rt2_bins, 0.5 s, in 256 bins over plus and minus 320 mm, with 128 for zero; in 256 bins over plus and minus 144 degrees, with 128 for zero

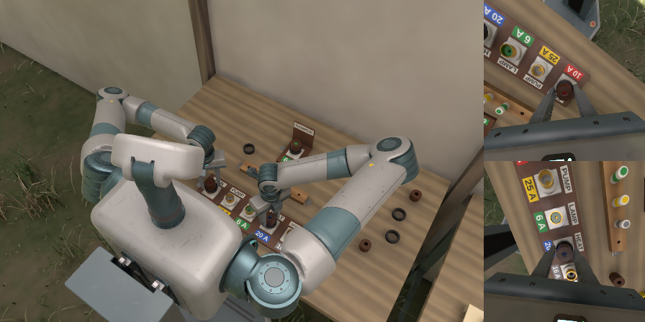R 381 -44 68, 0 0 -100, 92 -39 1, 46. L 382 210 69, 0 0 -100, -68 73 0, 46. Base. Camera -150 -356 1292, 45 35 -82, 56 -83 -4

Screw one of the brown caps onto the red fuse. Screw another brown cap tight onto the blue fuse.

0 128 128 128 128 128 156 255 128 128 128 128 128 155 251 128 128 128
